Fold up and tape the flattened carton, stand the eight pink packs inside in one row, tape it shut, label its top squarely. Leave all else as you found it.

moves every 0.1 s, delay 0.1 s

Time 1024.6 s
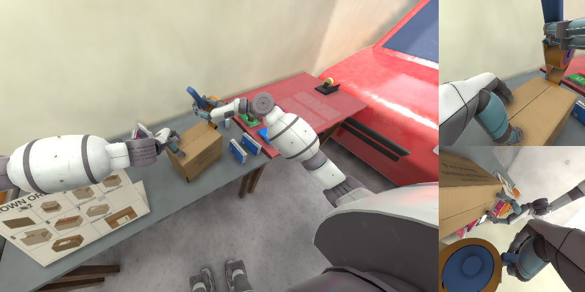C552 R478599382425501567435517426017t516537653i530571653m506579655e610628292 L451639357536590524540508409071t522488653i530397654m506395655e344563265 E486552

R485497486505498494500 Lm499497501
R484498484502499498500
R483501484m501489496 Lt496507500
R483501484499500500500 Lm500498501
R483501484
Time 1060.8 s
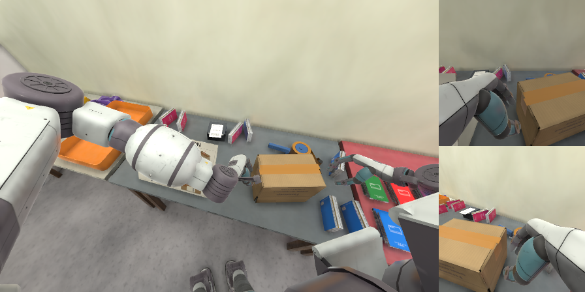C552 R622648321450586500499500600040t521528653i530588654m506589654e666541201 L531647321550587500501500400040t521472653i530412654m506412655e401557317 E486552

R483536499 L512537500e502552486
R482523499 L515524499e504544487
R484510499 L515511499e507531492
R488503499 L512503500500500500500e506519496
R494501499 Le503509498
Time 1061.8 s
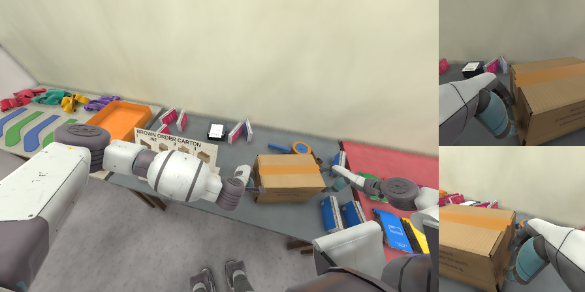C552 R613664320450587501501499600040t521528653i529587654m506589654e668547210 L538664321549587501502500400039t521472653i528413654m506412655e403583311 E486552

R495479503491498501500i502501500e504470520 L504478502491501499500
R495476504488498501500i503501500e503469523 L504475503488502499500i503499501
R495480503484498501500e502471529 L504479502485502499500i503499501
R495484505482498501500e501475534 L504482504482502499500
R494489507481499500500i503502501 L504487505481502499500i504500500
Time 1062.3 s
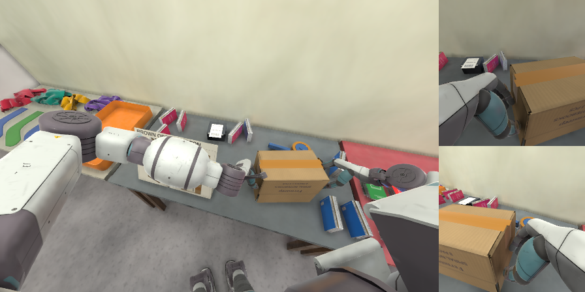C552 R613656321450586486501516599040t521528653i529588654m506588654e670533220 L538656322550586487502483401040t521472653i529411655m506412655e402573314 E486552

R494493507480499500500 L504491506481502499500i504501500
R494494507480498501500 L504492506481502498500e504473506
R494495506481498502500i503501501 L505493505481501498500e506475506
R494496505481498502500 L505493504481501498500i503501500
R494497505481498501500 L505494504481502498500
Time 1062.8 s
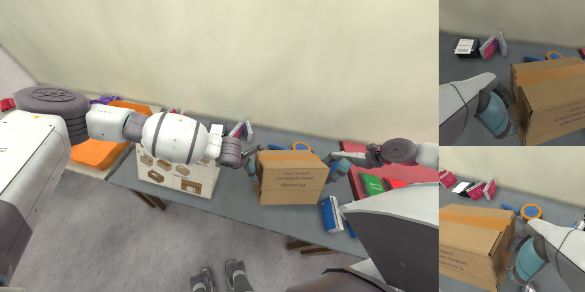C552 R614652323450576459501548588041t521528653i529589655m506589654e670528236 L538652323550576459503451413040t521472653i530412655m506412655e402559317 E486552

R493496506481498501500i504500500 L505494505482502498500
R493495506481498502500 L505495505482501498500
R493496505481498502500i504499500 L505495504481501497500i503499501e506510501
R493496504481498502500 L506494504481501497500
R493496504481498502500 L506494504481501497500
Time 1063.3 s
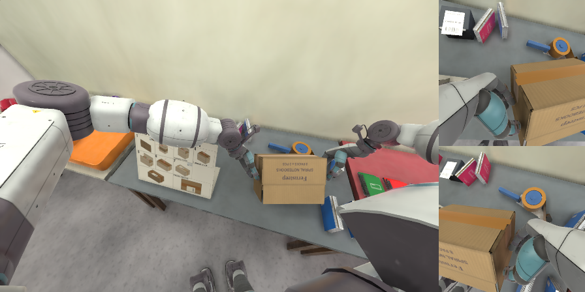C552 R614649324450558436502575567041t521528653i530588655m506588654e670534250 L537649325550559436503425434039t521472653i530413654m506412655e404557318 E486552

R493497504485498502500 L507496502485501497500i503499501
R493498502492499502500 L507497500
Li503499500
R493498498 Li503499500
hold
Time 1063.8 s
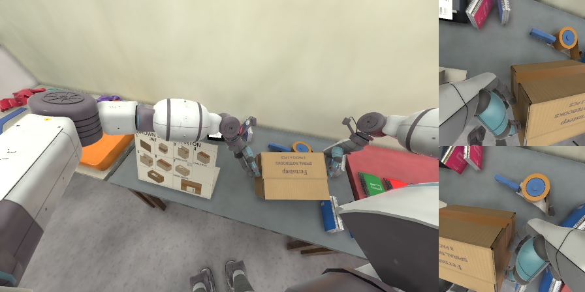C552 R614648325450544425502587550040t521528653i530587655m506589654e668539259 L537647326550544426503413450040t521472653i530412655m506412655e406563318 E486552

Ri504502500
hold
Ri504502501
hold
L506498497
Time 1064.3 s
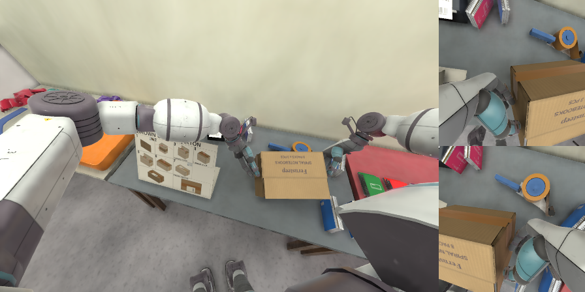C552 R614648325451545425502587550040t521528653i530588654m506589654e668539259 L537647326550545426503413450040t521472653i530412655m506412655e406563318 E486552

hold
hold
hold
R494499499
R495499499 L505498498
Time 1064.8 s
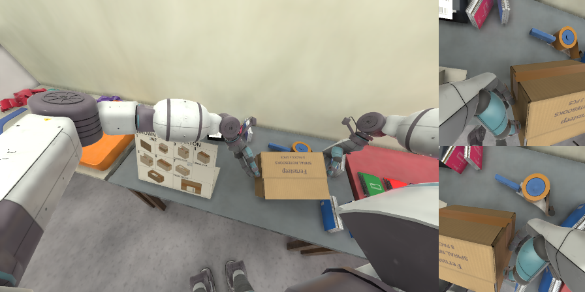C552 R614648325451545425502587550040t521528653i530588655m506589654e668539259 L537647326550545426503413450040t521472653i530412655m506412655e406563318 E486552

Ri503501500
hold
hold
L505499499
Ri502501501
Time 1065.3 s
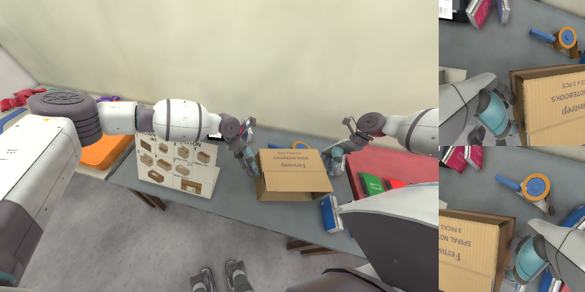C552 R614648325451544425502587550040t521528653i531588654m506589654e668539259 L537647326550544426502413450040t521472653i530412655m506412655e405563318 E486552

hold
hold
hold
hold
Ri502500500
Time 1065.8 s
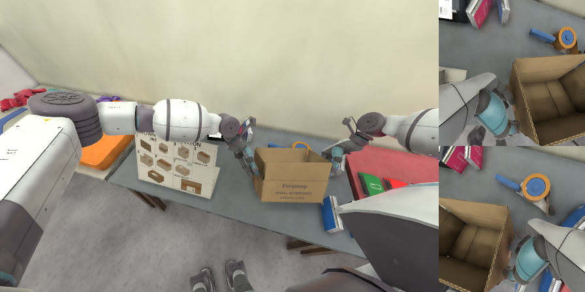C552 R614648325451544425502587550041t521528653i530589655m506589654e668539259 L537647326550544426502413450040t521472653i530412655m506412655e405563318 E486552

hold
Li503500500
hold
hold
hold
